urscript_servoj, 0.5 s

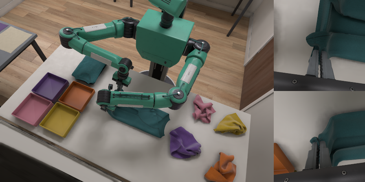R joints 103 39 -101 132 -98 88 95, 448 -142 103, 24 -10 -97, 3 99 -10, 4. L joints 91 -2 -87 65 101 -91 -112, 599 -143 104, -17 -10 -98, -1 99 -10, 5. Torso joints 509. Base. Camera 931 157 1049, -47 -17 -86, -40 91 4
servoj([1.8024, 0.6777, -1.7588, 2.3080, -1.7058, 1.5365, 1.6502]) # right
rq_move(246) # right
servoj([1.5819, -0.0420, -1.5236, 1.1327, 1.7547, -1.5859, -1.9578]) # left
rq_move(243) # left
set_torso([0.509])
set_base([0.000, 0.000, 0.0000])

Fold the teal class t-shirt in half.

servoj([1.8683, 0.4429, -1.6995, 2.1867, -1.5689, 1.6256, 1.7469]) # right
servoj([1.6128, 0.1558, -1.4749, 1.3252, 1.8082, -1.5852, -1.9453]) # left
rq_move(245) # left
set_base([0.000, 0.000, 0.0002])
